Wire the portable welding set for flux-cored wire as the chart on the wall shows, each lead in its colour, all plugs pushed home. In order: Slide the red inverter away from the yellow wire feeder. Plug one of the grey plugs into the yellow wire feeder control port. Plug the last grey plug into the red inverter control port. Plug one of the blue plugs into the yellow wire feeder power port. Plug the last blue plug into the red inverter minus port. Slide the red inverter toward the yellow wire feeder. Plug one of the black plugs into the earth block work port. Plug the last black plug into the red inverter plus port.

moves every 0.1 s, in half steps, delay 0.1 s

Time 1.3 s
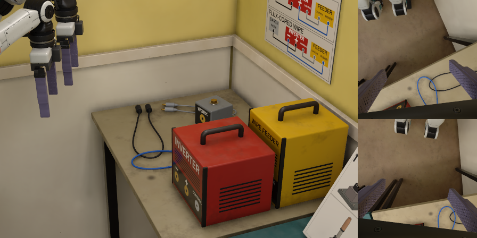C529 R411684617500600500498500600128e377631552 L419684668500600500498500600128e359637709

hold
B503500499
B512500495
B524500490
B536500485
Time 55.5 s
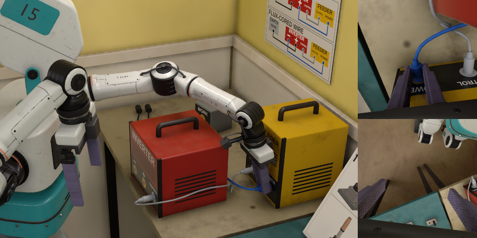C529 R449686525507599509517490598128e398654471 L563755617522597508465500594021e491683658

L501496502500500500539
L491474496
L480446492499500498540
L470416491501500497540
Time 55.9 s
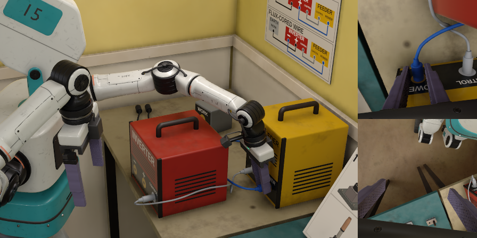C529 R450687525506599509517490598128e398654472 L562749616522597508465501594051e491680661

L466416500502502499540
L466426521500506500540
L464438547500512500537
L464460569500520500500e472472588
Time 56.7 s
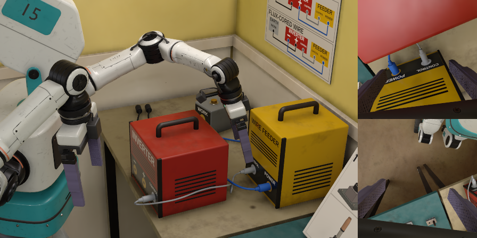C529 R449687525506599509517490598128e398654471 L549731639525597501496500600127e479671691

L550512548501550502500
L558510528501538502500
L548506513500524500500
L527502504501512497500
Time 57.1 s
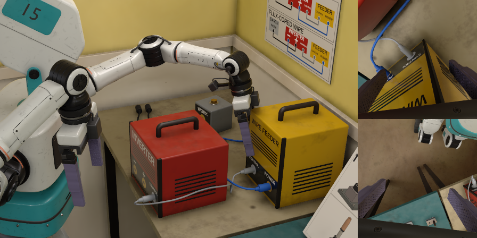C529 R450687525506599509517490598128e398654471 L559733646523597493525501597127e481675691

L509500500
hold
hold
L508500498
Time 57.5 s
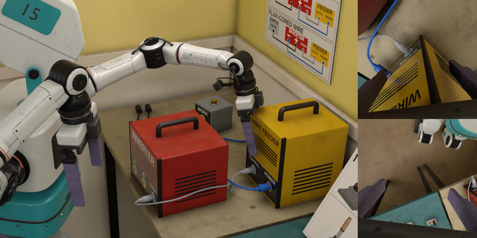C529 R449687525506599509517490598128e398654471 L561733646524597493526500596127e481675690

L516500496501500502500
L518500495
L517500493
L513498491
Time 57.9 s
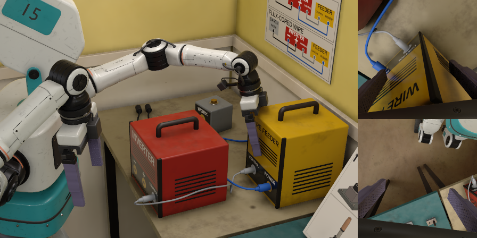C529 R449687525506599509517490598128e398654471 L564733645523597494526500596127e483675687

L512498489
L515496485
L518494483
L523494479
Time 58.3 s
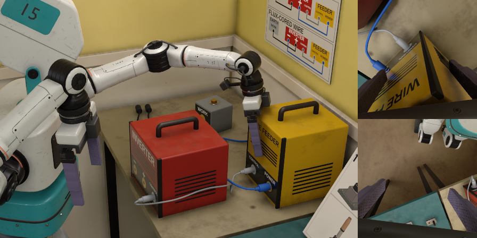C529 R449686525507599509517490598128e398654472 L564733645521598494526500596128e484676683

L525492475
L527492470
L531492465
L536492461
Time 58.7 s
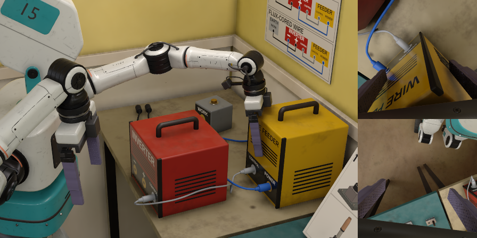C529 R449686525507599509517490598128e398654472 L564733645518598495526500597128e486676680

R505504493 L538492457
L543492452
L548492445
L551492443
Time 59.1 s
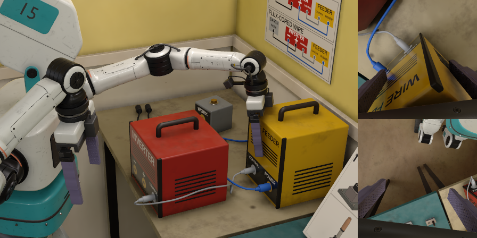C529 R448686526507599508517491598128e398654471 L565733644515599496525500597128e487676675

L508506494501500502500 B500500500
hold
hold
L507502496
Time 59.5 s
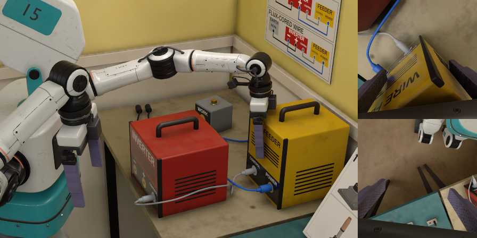C529 R449687524506599509517490598128e398654471 L565733644511599499525499597128e488676673

R503500501 L508500498
R504502500 L506500499
L489500508498500496500
L464500522
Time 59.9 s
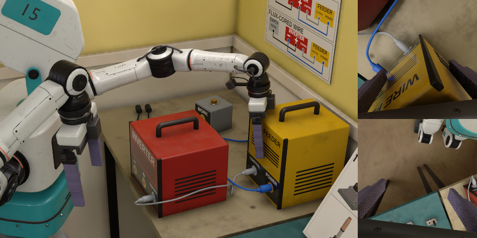C529 R449687525506599509517490598128e398654471 L565733644514599498525499597127e487676675

L433498540498494501500
R497498499 L414496555498488505460
L416498572498468510460
L431502587499446514460
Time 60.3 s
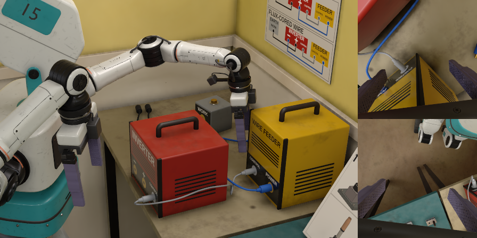C529 R449686525506599509517490598128e398654471 L547733656512599498512500599119e477675698

L450504588498434517460
L469504582496428518460
L486506571493426517460e489500513
L497508558492426515463
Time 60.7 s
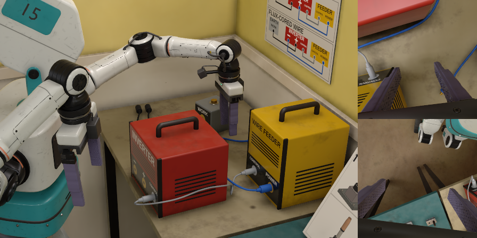C529 R449686525506599509517490598128e398654471 L540734672502600498466502594058e472676705

L508504548491426514500
L514506540490428512500
L521508532490428510500
L528508526489428508500
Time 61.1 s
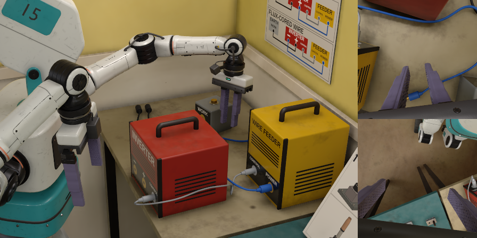C529 R449686525506599509517490598128e398654472 L542735683495599490420502561032e472677705

L534506525487428505500
L536506524488426502500
L536508524488426502500
L537508523487428500500
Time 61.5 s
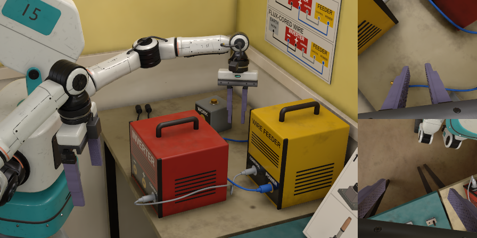C529 R449686525506599509517490598128e398654472 L550737689501597476400501500032e475681702

L541508521486428499500
L542508523486426496500
L542510523487426493500e478502530
L544512522489426492500
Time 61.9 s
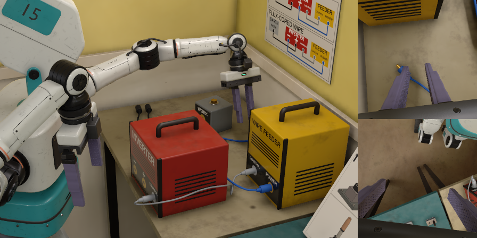C529 R449686525506599509517490598128e398654471 L559739694519594472415501447032e472682706

L542520523491428491500
L539532522491434491500
L529540516494452494500
L516544509498474496500
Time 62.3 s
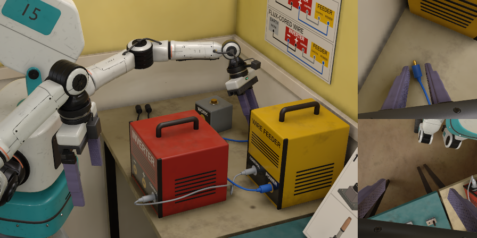C529 R449686525506599509517490598128e398654471 L568746698535591479449500414032e469685711

L506530503498488496500
hold
L500500500
hold
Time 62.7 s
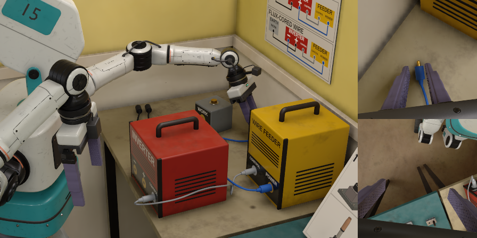C529 R449686525506599509517490598128e398654471 L568749699538590480454500411032e468686712

L500502500
L497516499502502504500
L494536501505500504500
L496552500
L496556502
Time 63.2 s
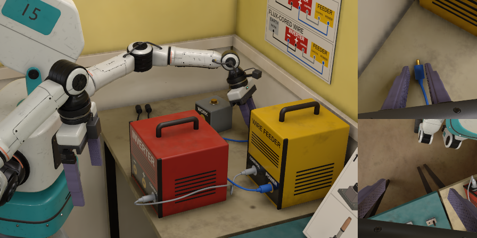C529 R449687525506599509517490598128e398654471 L568753699536591481454500411032e468687711

L498548501
L500534500
L499518498
hold
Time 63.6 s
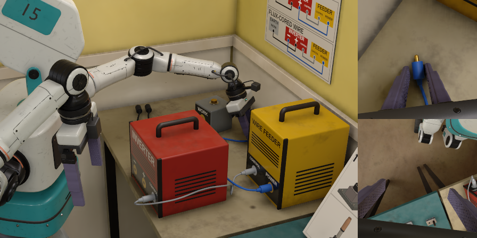C529 R449686525506599509517490598128e398654471 L567764699536591482454501411032e469691711

hold
L500500500501500502468
hold
hold
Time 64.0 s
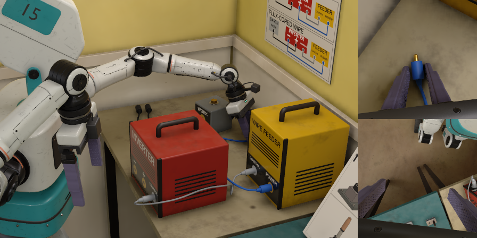C529 R449686525506599509517490598128e398654471 L567764699536592482454501411032e469691711

hold
hold
hold
L500478500
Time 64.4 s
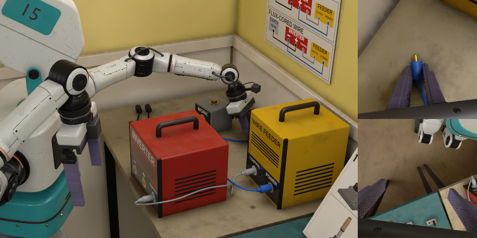C529 R449687525506599509517490598128e398654471 L567764699536592482454501411021e469691711

L500452500
L493426495501498502500
L484412488501494506500e489454501
L471408479503486510500e488448502
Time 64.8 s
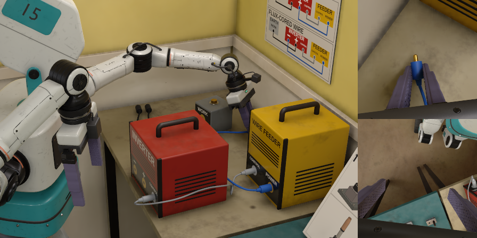C529 R449686525506599509517490598128e398654471 L566750698535592484456500410021e467685712

L458412468505480513500e488456502
L446428463504478516500
L443444460504478516500
L451464467502482512500
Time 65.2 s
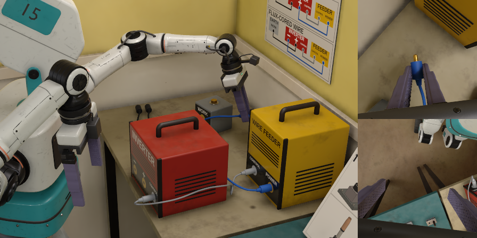C529 R449687525506599509517490598128e398654471 L556734691528595491469500405021e465678713

L464480476502488508500
L482494487500494504500
L495498496
hold
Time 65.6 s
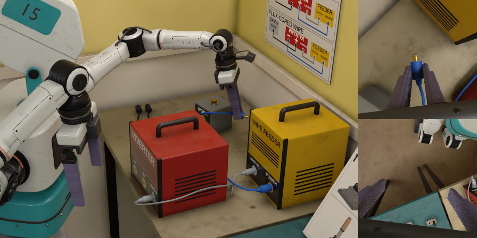C529 R449687525506599509517490598128e398654471 L550730687524597494477500403021e463675713

hold
B499500501
B495500510
B486500525
L496500505 B476499542
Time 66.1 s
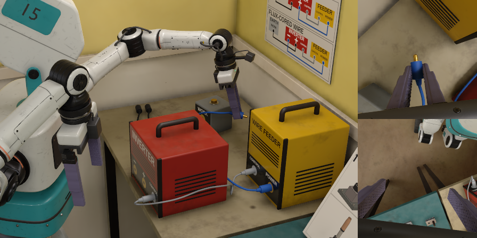C529 R450687526506599509515490598128e400654472 L547731690524597495479500402021e456675716

B469498555
R498500501 B465498561
L500498500 B465498561
R500500500 B469498556
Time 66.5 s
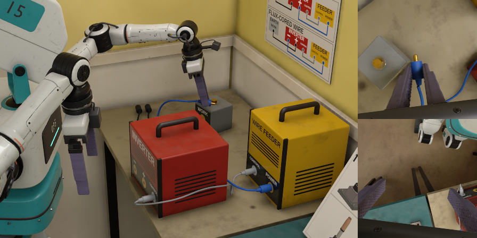C529 R447687539504599510498490600128e408654477 L515731717525597498496499400021e419675728

B475499546
L503500496 B483500531
B493500514
R503502496 L504502495
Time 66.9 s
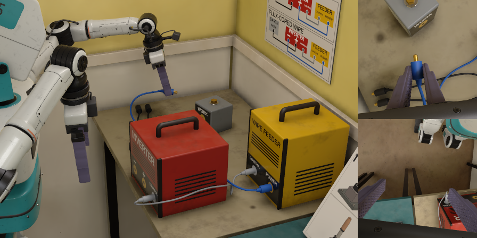C529 R444686548503599510486490598128e412654481 L489730733525597501508499400021e397675731

R503502496
R500500500 L502500499
hold
hold
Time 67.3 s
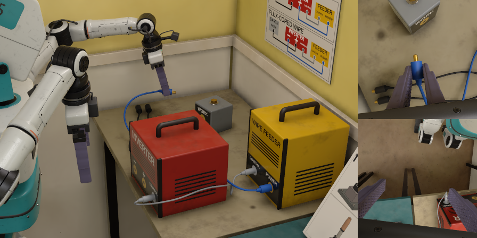C529 R444687547503599510486490598128e412654481 L490730732525597502508500400021e399675731

hold
hold
L487494480505498502500
L472490456510494506500
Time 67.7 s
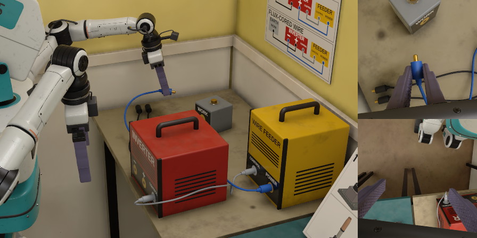C529 R444687547503599510486490598128e412654481 L490730732525597502508500400021e399675731

L458484430516492509500
L448482410521490509500
L443486401522488507500
L439490399518488504500e511466483
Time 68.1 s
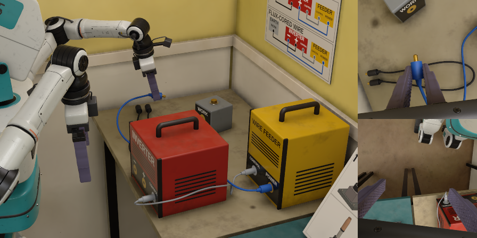C529 R444687547503599510486490598128e412654481 L480727715519597517515515402021e397672730

L435496399514490501500
L428502403512492498500
L415506414507496496500
L407508423503500496500
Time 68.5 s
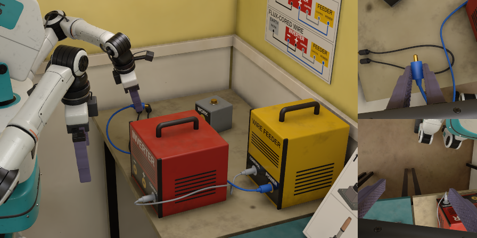C529 R444687547503599510486490598128e412654481 L465726693519593530522526406021e399665727

L413518417495500496500e497484495
L428532407488498495500e512478484
L456544396485494492500e539476468
L484554389483490489500
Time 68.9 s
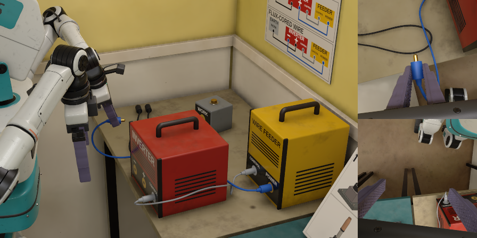C529 R444687547503599510486490598128e412654481 L447733672526593526525520405021e402660723

L502560385483488489500
L511560385482488487500
L521562391484488486500e591500411
L526562404486490487500e582510411
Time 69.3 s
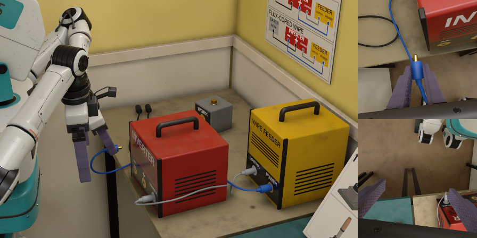C529 R444687547503599510486490598128e412654481 L449746648533592519536506407021e423657705

L529554430489494492500e559520432
L526540459494496497500e537522462
L516520480
L505506493
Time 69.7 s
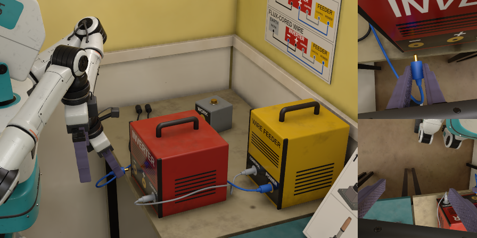C529 R444687547503599510486490598128e412654481 L454755637536592516539501408021e432661694

hold
L500500500
hold
L505500502
L509498504499500498500
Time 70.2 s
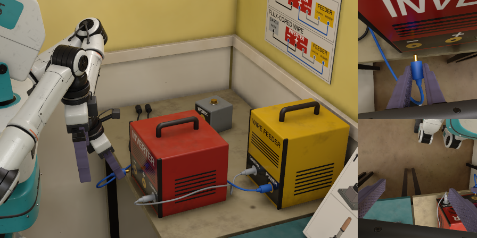C529 R444687547503599510486490598128e412654481 L455755637536592516539500408021e432661695

L510498506
L510498506
L511500503
L511500503
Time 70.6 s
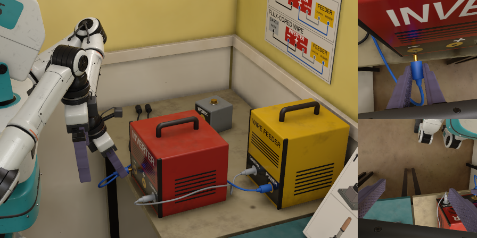C529 R444687547503599510486490598128e412654481 L457754638537592516539500408021e431662696

L511500503
L511500503
L509500504
L509500504
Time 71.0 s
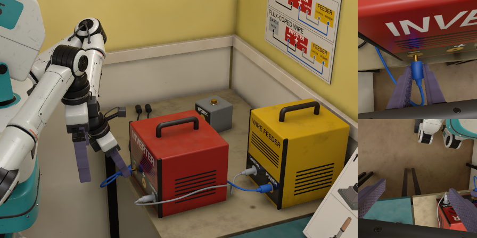C529 R444687547503599510486490598128e412654481 L459755639537592516539500408021e431662697

L512498505
L514498506
L517498507501500497500
L514498506
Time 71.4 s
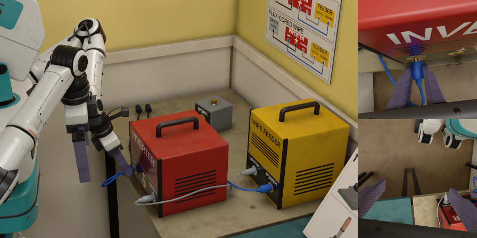C529 R444687547503599510486490598128e412654481 L461755640536592515539500408021e430663699

L517498507
L521498509
L524498510
L526498511
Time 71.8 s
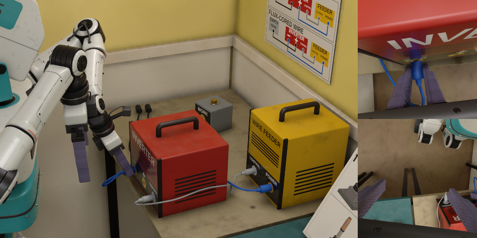C529 R444686547503599510486490598128e412654481 L462755640536592515538500408021e430663699

hold
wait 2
L512500505501500497535
L501496502499500498540
L492476498499500498540e489480501
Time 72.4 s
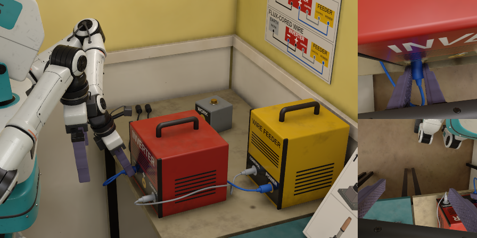C529 R444686547503599510486490598128e412654481 L462755640535592514538500408021e430664700

L482450496501502497540
L474422498502508492540
L472428503504518491540
L493456508503534494540
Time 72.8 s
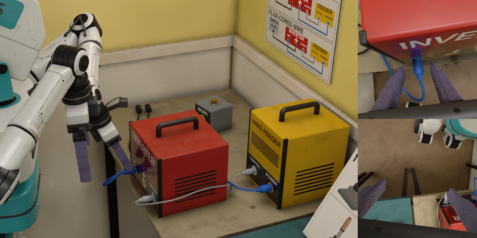C529 R444686547503599510486490598128e412654481 L458743640539591513534499406061e424657703

L511482512503546494540
L520496516501552493540e452526564
L527502517502554495540
L536502521500554496530
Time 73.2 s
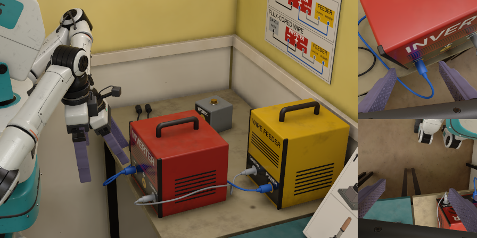C529 R444687547503599510486490598128e412654481 L460739643545589501504499400097e416659713

L543504525498552496500
L540504524499544498500
L533504519502532499500
L518502508502516499500
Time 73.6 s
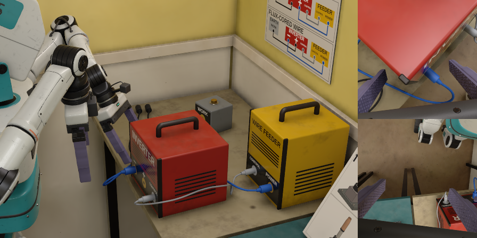C529 R444687547503599510486490598128e412654481 L468740648544588483466499406127e406670725

hold
hold
L507500496
L514500492502502499500
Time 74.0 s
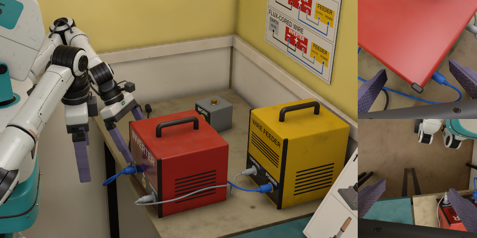C529 R444687547503599510486490598128e412654481 L471740649543588481460500408127e405671727

L516502492
L514500492500500500500
L516496492
L516494492
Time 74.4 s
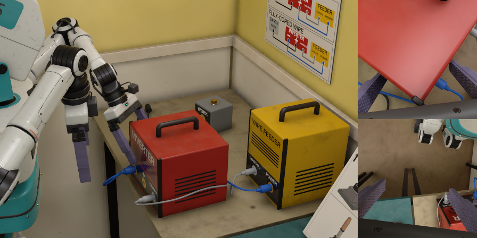C529 R444687547503599510486490598128e412654481 L474740647543588481459500409127e409670724

L516492492
L519490492
L522486490
L526484489e505490493
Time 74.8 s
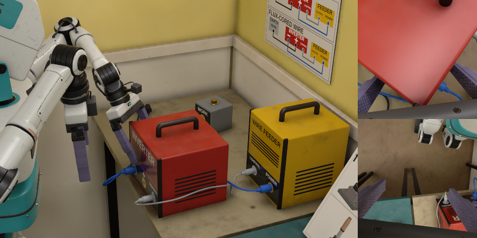C529 R444686548503599510486490598128e412654481 L475740647541590482459500409128e410669723

L530484484496502493500e505490493
R503502496 L534482484
L538482482
L542482480
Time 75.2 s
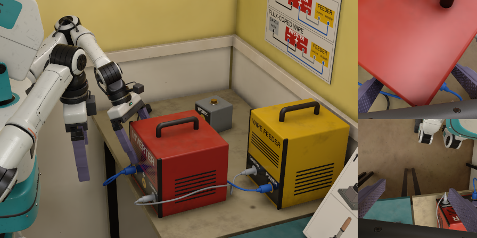C529 R444686548504599510486490598128e412654481 L475740647538591483460500409128e412668721

L545482478
L550482475
L557482472493504483500
L563482469
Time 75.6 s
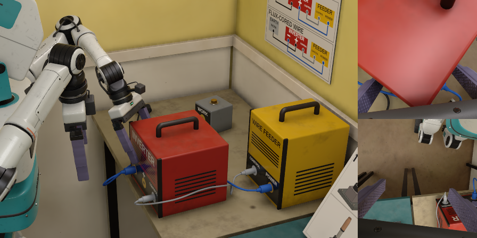C529 R443686548504599510486491598128e412654481 L475740647536592484460500409128e413668720

L571482467
L509504495501500502500
hold
L504504495500500500500
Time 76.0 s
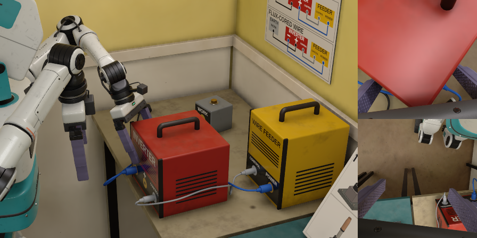C529 R443686548504599510486491599128e412654481 L475740646535592485459500409128e414667719

hold
R505502497 L507506496
L505504497498502496500
R504500503 L503504501503502510500
